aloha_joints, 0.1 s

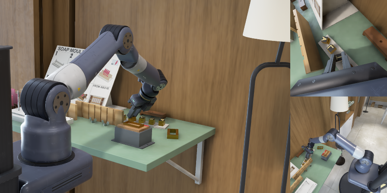R joints 2 71 47 44 60 -98, 717 114 37, 17 59 -79, 96 -28 0, 21. Torso joints 547. Base. Camera -878 -872 580, 84 49 -24, 51 -86 4
[0.029, 1.241, 0.819, 0.760, 1.039, -1.704, 0.19, 0.547, 0.000, 0.000, 0.000]

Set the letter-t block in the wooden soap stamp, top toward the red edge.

[0.029, 1.230, 0.821, 0.757, 1.045, -1.697, 0.00, 0.547, 0.000, 0.000, 0.000]
